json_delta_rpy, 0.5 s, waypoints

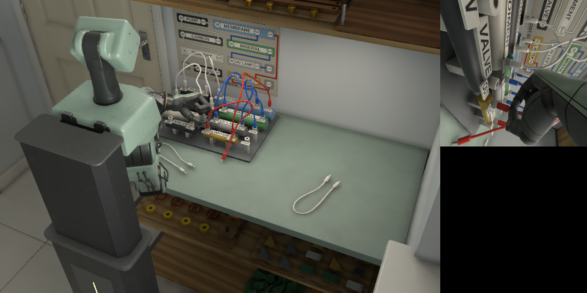R 632 76 118, -10 -90 -43, 99 -11 2, 0, tips 22 46 130, 25 61 131, 8 54 75, -13 52 67. Base. Camera -666 -653 1249, 67 36 -65, 44 -90 -4

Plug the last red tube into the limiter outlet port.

{"arm": {"position": {"x": -0.5, "y": 1.4, "z": -2.3}, "rotation": {"roll": 0.3, "pitch": 0.4, "yaw": 0.0}, "grip": 0.13, "thumb": {"thumb_x": 0.8, "thumb_y": -14.7, "thumb_z": -0.9}, "index": {"index_x": -3.1, "index_y": 18.6, "index_z": -0.6}, "middle": {"middle_x": 0.0, "middle_y": -2.4, "middle_z": 10.8}, "ring": {"ring_x": 0.1, "ring_y": -3.3, "ring_z": 12.3}}, "base": {"forward": 0.1, "left": 0.0, "turn_left": 0.0}}
